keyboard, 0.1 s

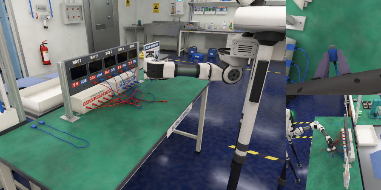R 67 493 1466, 9 86 50, 98 0 -17, 19. Base. Camera 587, 0 39 92, 100 1 0

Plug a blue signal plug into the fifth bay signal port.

> d3 r11 w4 q4 x9
